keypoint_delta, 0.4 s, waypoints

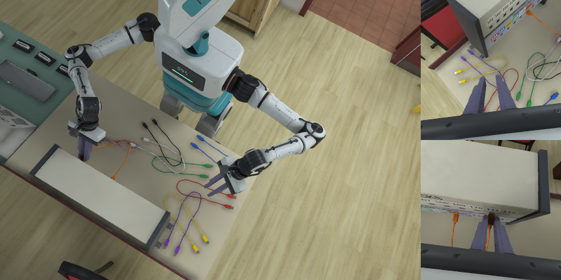R -358 1124 359, -24 87 -43, -87 0 49, 14. L 142 1068 225, -46 86 -21, -41 1 91, 24. Base. Camera 2099, 13 92 37, 99 -13 0

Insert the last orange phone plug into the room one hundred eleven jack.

R495504490484495500508495486 L500501499499499500499500500 B500500500
